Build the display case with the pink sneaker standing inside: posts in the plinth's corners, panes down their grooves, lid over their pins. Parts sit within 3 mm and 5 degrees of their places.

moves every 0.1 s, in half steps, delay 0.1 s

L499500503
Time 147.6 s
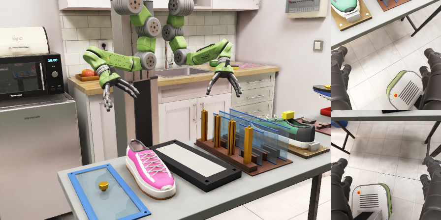C516 R453578573553576462426520435126t518426647i518574647m482574647r482426647e474543649 L571578605490579440401491505126t518574647i518426647m482426647r482574647e530544701

R507494495 L504492500500498500500
R518484486498498501500 L511480502497494499500
R539470472498496501500 L526460501497486497500
R563456458496494501500 L541440501495478498500
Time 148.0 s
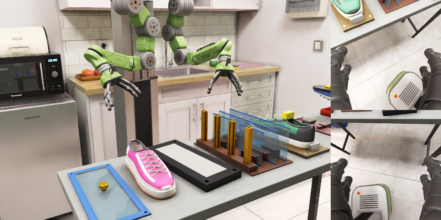C516 R456576571553576462427519434126t518426647i518574647m482574647r482426647e474543650 L573575605492579439400491502126t518574647i518426647m482426647r482574647e530544700

R580446452496492500500 L554422501492472497500
R586444452496492500500 L560416500492470497500
R590444455496492500500 L568422499494468496500
R591446458494492500500 L577434500493468494500
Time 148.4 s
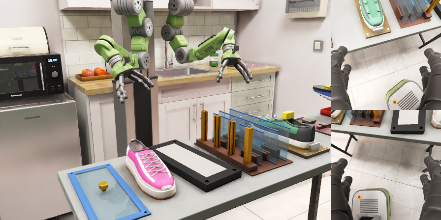C516 R472565561555576464430517430126t518426647i518574647m482574647r482426647e466543652 L585559604506576435402493482126t518574647i518426647m482426647r482574647e532541698

R594450459494492500500e465506464 L585448499493468494500
R599454462496492500500e472508451 L595460497495468493500
R602462465496492500500e481506445 L600468498495468493500
R605468468496492500500e492506441 L603470499495468491500e521494483
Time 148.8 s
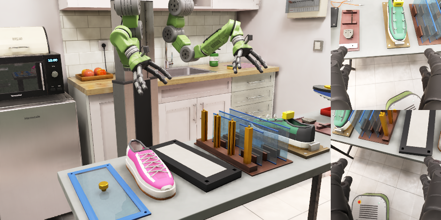C516 R493556552556575465434514426126t518426647i518574647m482574647r482426647e458543644 L604549603524573436408495460126t518574647i518426647m482426647r482574647e539538692

R608476469496492500500e499502464 L601470500495466491500e539490472
R610482473496492500500e513504439 L601470500496466491500e524494480
R609486477496492500500e512506459 L598470499496468491500e543486466
R610486479496492500500 L592474499497472493500
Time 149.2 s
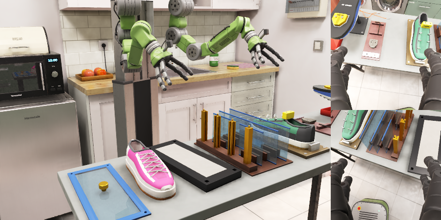C516 R516551546557574466439511422126t518426647i518574647m482574647r482426647e458543632 L626543603543569441420498440126t518574647i518426647m482426647r482574647e547535686

R611484481496490500500 L577474498497476493500
R613486482494490500500 L552486501498482494500
R610486485494492500500 L526492501499490496500
R605484489496492500500
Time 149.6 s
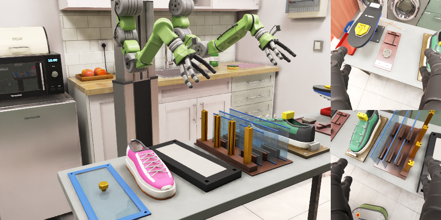C516 R539549541559574467444508418126t518426647i518574647m482574647r482426647e466542620 L641539602553566447430499429126t518574647i518426647m482426647r482574647e555532681

R600484491495490498500 L499498503
R597484495493490498500
R593486496494490500500
R589486498496490500500
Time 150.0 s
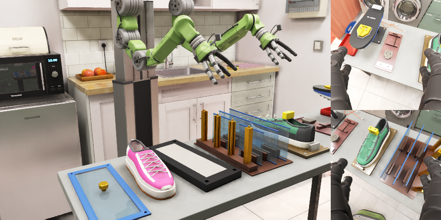C516 R561546539561573468449505414126t518426647i518574647m482574647r482426647e477538611 L642538602554565447431500428126t518574647i518426647m482426647r482574647e555532680

R583486498496492500500
R577486500495492498500
R572484502493492498500
R563486503494490500500
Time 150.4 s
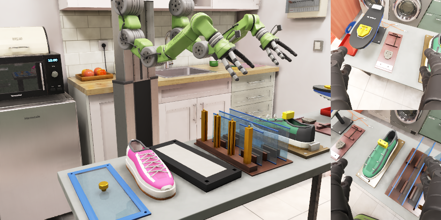C516 R578543539563572470455502411126t518426647i518574647m482574647r482426647e487533605 L642539602554565447431500428126t518574647i518426647m482426647r482574647e555532680

R549488505496492500500
R531492503
R514496503499498498500
R503496503
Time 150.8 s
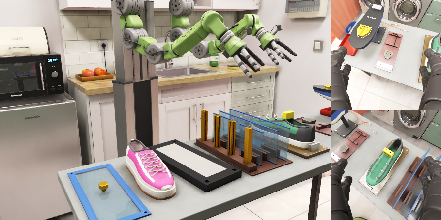C516 R588541539564571471459500409126t518426647i518574647m482574647r482426647e494530603 L642539602554565447431500428126t518574647i518426647m482426647r482574647e555532680

hold
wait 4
R496498501 L497498503
hold
hold
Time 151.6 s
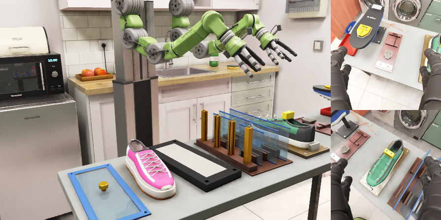C516 R588541539565571471459500409126t518426647i518574647m482574647r482426647e494529603 L642539602554565447431500428126t518574647i518426647m482426647r482574647e555532680

hold
B500499500
B499495497
B497487493
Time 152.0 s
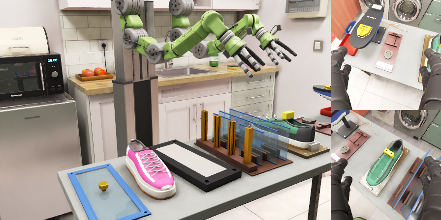C516 R588541539565571471459500409126t518426647i518574647m482574647r482426647e494529603 L642539602554565447431500428126t518574647i518426647m482426647r482574647e555532680

B495477489
R488498496500500500500 B493467485
B491459481
B490452477
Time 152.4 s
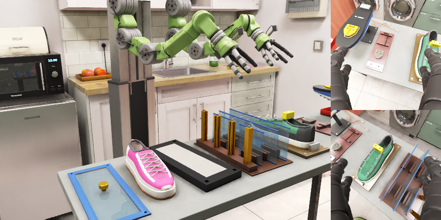C516 R574541530563571469456499410126t518426647i518574647m482574647r482426647e484530597 L630539591552566445428499431126t518574647i518426647m482426647r482574647e547532673

B489446474
B487441472
B486439471
B486437470
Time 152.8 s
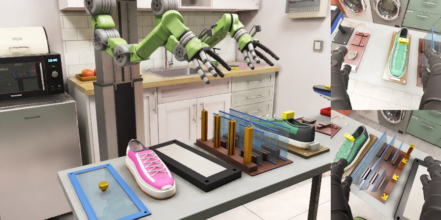C516 R542541509561571464449500414126t518426647i518574647m482574647r482426647e459529585 L602539566548566442423500436126t518574647i518426647m482426647r482574647e528532656

B486436469
B486437470
B486439471
B487443473
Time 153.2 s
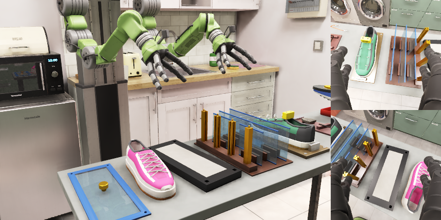C516 R503541490557571459442500419126t518426647i518574647m482574647r482426647e428529572 L568538541543565438418500443126t518574647i518426647m482426647r482574647e502532637

B488448475
R504498505 B490454478
B492461481
B494470485
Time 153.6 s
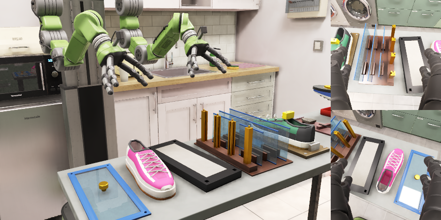C516 R470541476555571455436500423126t518426647i518574647m482574647r482426647e400529564 L539538523538565435414500449126t518574647i518426647m482426647r482574647e479532623

B496479490
B498488495
hold
hold
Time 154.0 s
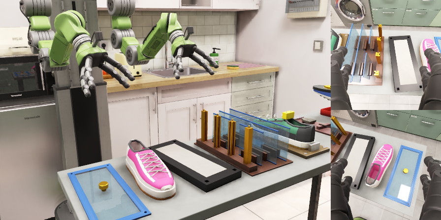C516 R458541472553571454434500425126t518426647i518574647m482574647r482426647e388529561 L528538517537565434413500452126t518574647i518426647m482426647r482574647e469532617

hold
hold
hold
hold
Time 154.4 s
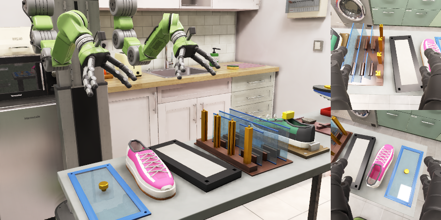C516 R460541473553571453434500425126t518426647i518574647m482574647r482426647e388529561 L530539517536565434412499452126t518574647i518426647m482426647r482574647e469532617

hold
hold
hold
hold
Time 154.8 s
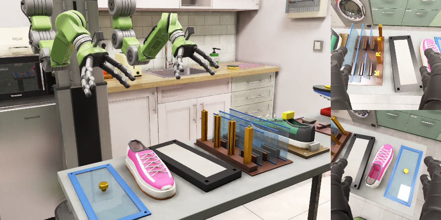C516 R459541472553571454434500425126t518426647i518574647m482574647r482426647e388529561 L529538517536565434412500452126t518574647i518426647m482426647r482574647e469532617

R497498503497496497500 L501506504t500495500i500505500m500505500r500495500
R494500502495490493500 L500514506503500501500t500489500i500511500m500511500r500489500
R490504502492482490500 L501530508t500489500i500512500m500512500r500488500
R487504501490476487500 L504542509503500503500t500491500i500511500m500511500r500489500
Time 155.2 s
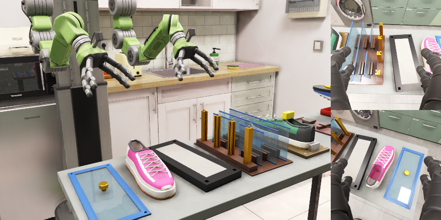C516 R459541473557568455438500421126t518426647i518574647m482574647r482426647e387530561 L529541518536566434412500452115t518566647i518434647m482434647r482566647e469533617

R485504501489472483500 L506552510505500502500t500493500i500511500m500511500r500489500
R485502501488470479500 L508554510505502502500t500495500i500511500m500511500r500489500
R485504501489470478500 L509558512506502504500t500495500i500511500m500511500r500489500
R487504501491470478500 L511558513506500504500t500494500i500511500m500511500r500489500
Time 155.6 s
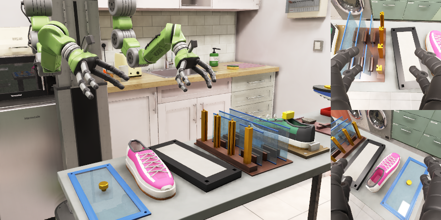C516 R457542473574556463455500411126t518426647i518574647m482574647r482426647e381534562 L531552520534569437412500452093t518557647i518448647m482448647r482552647e469535619

R487506501491468478500 L510556513505500502500t500492500i500511500m500511500r500489500
R487506499493468477500 L509552512505500502500t500491500i500511500m500511500r500489500
R487506499495470476500 L506546510508500503500t500491500i500512500m500512500r500488500
R487504501496470478500 L505540509t500491500i500512500m500512500r500488500
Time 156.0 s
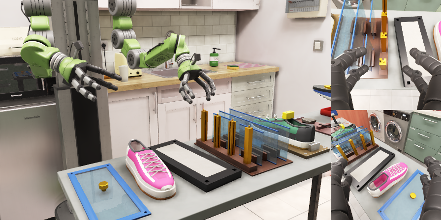C516 R455543473588542479476500403126t518426647i518574647m482574647r482426647e377536559 L533564522532573440412500452069t518547647i518461647m482461647r482539647e469537621

R487504501498470477500 L504536509505500502500t500492500i500505500m500505500r500495500
R489504500498468477500 L503530507505500502500t500490500i500506500m500506500r500494500
R489504500500470477500 L502520506503500503500t500488500
R490502502500474478500 L501514504503500501500t500493498i500513497m500513497r500487497
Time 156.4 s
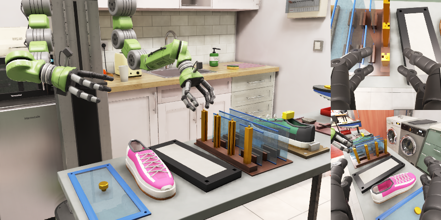C516 R453544473597526499499500400126t518426647i518574647m482574647r482426647e374533551 L534572523531576443412500452049t518535647i518470647m482470647r482530647e470538621

R493502503501480485500 Lt500498500i500501500m500501500r500499500
R494500502501486491500 L499500503t500496499i500503499m500503499r500497499
Lt500498501i500495501m500495501r500505501
R500498504499498498500 Lt500498500
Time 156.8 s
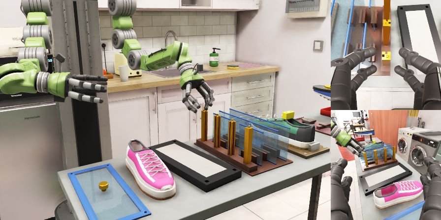C516 R451544473598516511512500401126t518426647i518574647m482574647r482426647e374528542 L534573523531577443412500452036t518528646i518476646m482476646r482524646e470538620

hold
R500498504500500500500 Li500499500m500499500r500501500
hold
L501500502t500498500i500503500m500503500r500497500
L498510501t500495500i500505500m500505500r500495500
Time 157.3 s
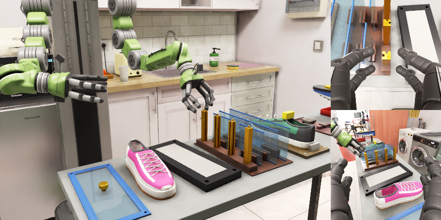C516 R451544473598516512512500401126t518426647i518574647m482574647r482426647e374527542 L534573523531576443412500452039t518527646i518473646m482473646r482527646e470538620

L498522501
L499532503t500496500i500505500m500505500r500495500
L499534503t500496500i500505500m500505500r500495500
L499528503500502500500t500496500i500505500m500505500r500495500
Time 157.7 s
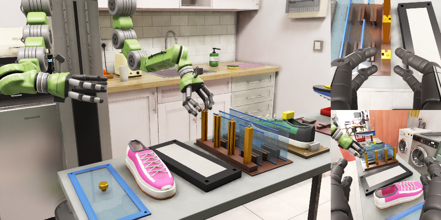C516 R451544473598516512512500401126t518426647i518574647m482574647r482426647e374527542 L534577523531577443412500452029t518522646i518478646m482478646r482522646e470539621

L499516503t500496500i500505500m500505500r500495500
Lt500496500i500505500m500505500r500495500
L499502503t500496500i500505500m500505500r500495500
Lt500496500i500505500m500505500r500495500
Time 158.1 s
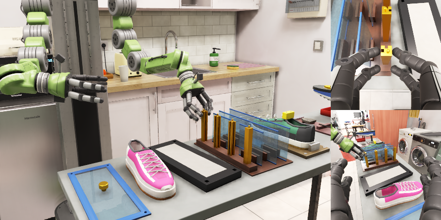C516 R451544473598516512512500401126t518426647i518574647m482574647r482426647e374527542 L534582523530577443412500453017t518517646i518484647m482484647r482516647e469540621

Lt500501500i500501500m500505500r500495500
Lt500501500i500500499m500505500r500495500
Lm500505500r500495500
Lm500505500r500495500
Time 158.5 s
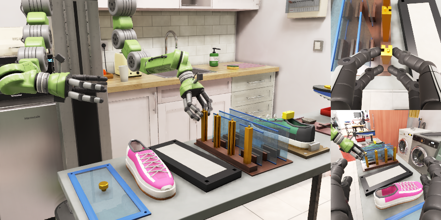C516 R451544473598516512512500401126t518426647i518574647m482574647r482426647e374527542 L534582523530577443412500453016t518517647i518485647m482489647r482511647e469540621

Lm500505500r500495500
Lt500488495i500516493m500515492r500485492
R499498503 Lt500476489i500532483m500530480r500470480
Lt500468482i500542472m500540468r500460468
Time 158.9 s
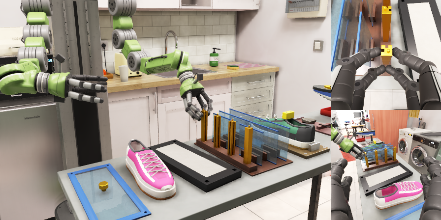C516 R451544473598516512512500401126t518426647i518574647m482574647r482426647e374527542 L534582523530577443412500453013t518515646i518486646m482494647r482506647e469540621

hold
Lt500470482m500538470r500462470
hold
L499496503t500471483
L499490503
L499480503
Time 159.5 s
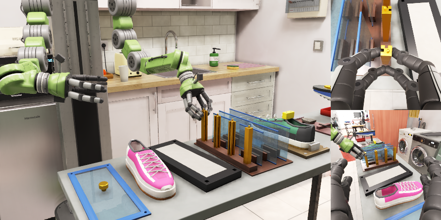C516 R451544473598516512512500401126t518426647i518574647m482574647r482426647e374527542 L534582523530577443412500453010t518513646i518487645m482495645r482505645e469540621

L496464501
L491450499
L474444493500498500500
L452448486500496500500
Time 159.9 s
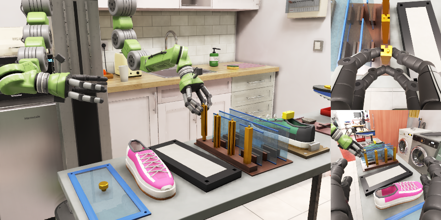C516 R451544473598516512512500401126t518426647i518574647m482574647r482426647e374527542 L533575523530577443412500453010t518513646i518487645m482495645r482505645e469538621

L427462479500494500500
L411476474500492500500
L399490472501492502500
L396496469501494502500
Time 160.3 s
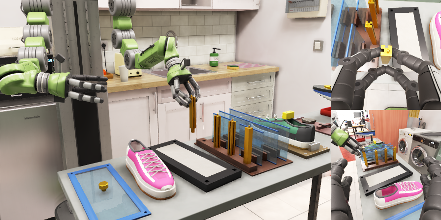C516 R451544473598516512512500401126t518426647i518574647m482574647r482426647e374527542 L520567519533577445414500449010t518513646i518487645m482495645r482505645e464537620

L395504468500494500500
L398508469498494501500
Re501494497 L406514472498494501500e473508485
L416520477501494502500
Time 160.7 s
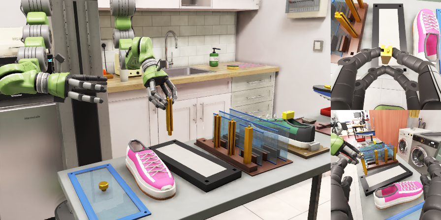C516 R451544473598516512512500401126t518426647i518574647m482574647r482426647e374527542 L498568512535577446416500445010t518513646i518487645m482495645r482505645e457537619

L437524481501496502500
L454528488500496500500
L472522494498496501500
L485516499
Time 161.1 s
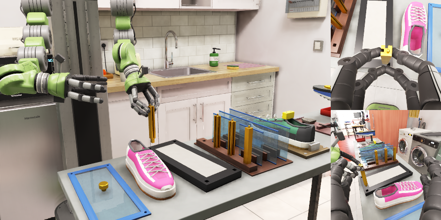C516 R451545473598516512512500401126t518426647i518574647m482574647r482426647e374527542 L484573507537577448419500442010t518513646i518487645m482495645r482505645e452538616

L494506502
hold
hold
L501498502
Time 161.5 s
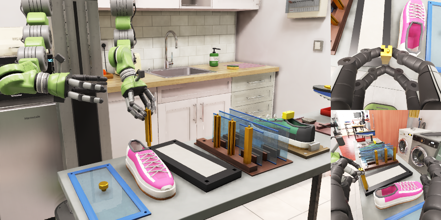C516 R451544473598516512512500401126t518426647i518574647m482574647r482426647e374527542 L481575507537577448419499441010t518513646i518487645m482495645r482505645e452539616

hold
L501504502
L503510501
L503512501
L501512502
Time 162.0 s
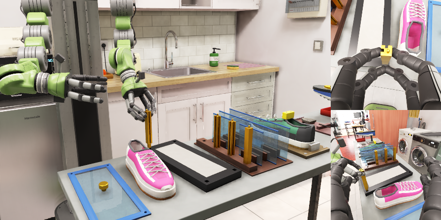C516 R451544473598516512512500401126t518426647i518574647m482574647r482426647e374527542 L482577507537577448419499441010t518513646i518487645m482495645r482505645e452539616

L499512503
L500510504
hold
hold
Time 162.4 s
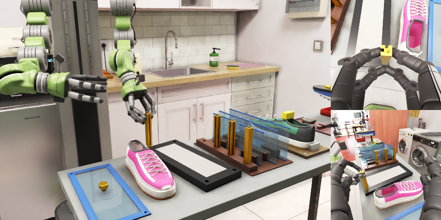C516 R451544473598516512512500401126t518426647i518574647m482574647r482426647e374527542 L481579507537577448419499441010t518513646i518487645m482495645r482505645e452540616

hold
L501508502500498500500
L501514502
L501522502501498502500
L500530504501498502500
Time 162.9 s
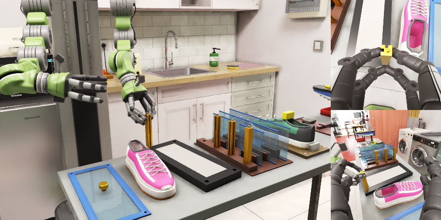C516 R451544473598516512512500401126t518426647i518574647m482574647r482426647e374527542 L482580506538576448420499440010t519513646i518487645m482495645r482505645e451540616

L500532506
L500530506
L500524506
L500518506
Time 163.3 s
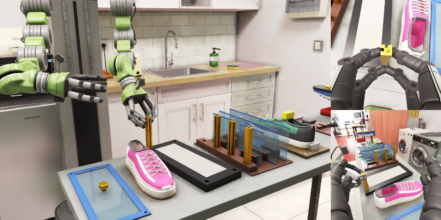C516 R451544474598516512512500401126t518426647i518574647m482574647r482426647e374527542 L482582506538576447420498440010t519513645i518487645m482495645r482505645e451540616

L501508504
L501502504
L501500504
hold
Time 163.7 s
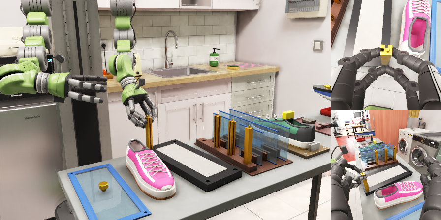C516 R451545473598516512512500401126t518426647i518574647m482574647r482426647e374527541 L482582506538576448420499440010t519513645i518487645m482495645r482505645e451540616

L500502504
hold
hold
hold
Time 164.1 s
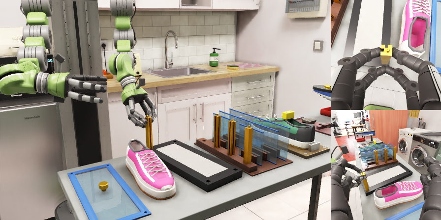C516 R451544473598516512512500401126t518426647i518574647m482574647r482426647e374527542 L482582506538577448420499440010t519513645i518487645m482495645r482505645e452540616

Lt500477488i500532481m500531479r500469479
L501500502t500492497i500512496m500512495r500488495
Lt500501500i500500501m500499500r500501500
L501496504t500501500i500499500
L500484504t500501499i500499499m500499499r500501499
L501468502t500501499i500499499m500499499r500501499
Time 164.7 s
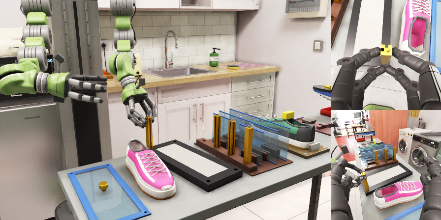C516 R451544473598516512512500401126t518426647i518574647m482574647r482426647e374527542 L482582506538577448420499440015t519516646i518485646m482493646r482507646e452540616

L507446502t500505500i500495500m500493500r500507500
L516430502t500512501i500487501m500483501r500517501
L538430505500504500500t500512501m500482501r500518501
L563442503500506500500t500507501i500493501
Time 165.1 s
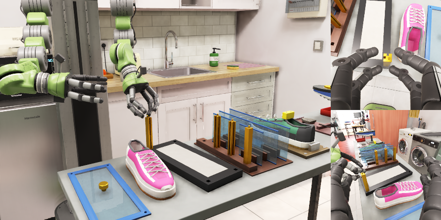C516 R451544473598516512512500401126t518426647i518574647m482574647r482426647e374527542 L484570506538577448420499440031t519524646i518477646m482483646r482518646e452538615

L589460504500506500500t500501500i500498500m500493500r500507500
L608476503499506498500
L615488503499506498500
L615494505500506500500
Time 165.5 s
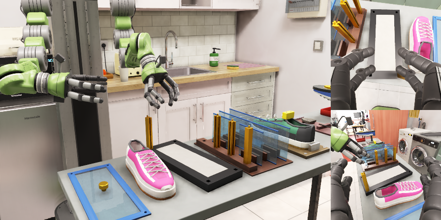C516 R451544473598516512512500401126t518426647i518574647m482574647r482426647e374527542 L503563506535577446417499444039t519527646i518473646m482473646r482527646e459535612

L615500505500506500500
L614506505499506498500
L607512506499506498500
L596520504499506498500
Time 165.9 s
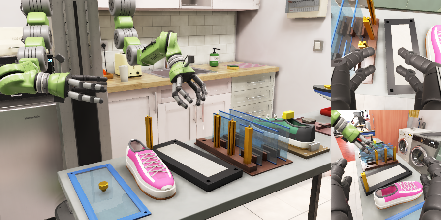C516 R451544473598516512512500401126t518426647i518574647m482574647r482426647e374527542 L527564506533577445415499448039t519527646i518473646m482473646r482528646e469531608

L574530503500506500500
L553538503500506500500
L529534504
L517524504499502498500
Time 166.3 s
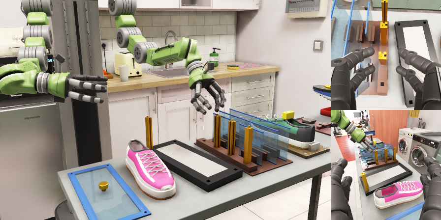C516 R452544473598516512512500401126t518426647i518574647m482574647r482426647e374527542 L542571506530577444412499452039t519527646i518473646m482473646r482528646e478528605

L503512503
L499502503
hold
hold
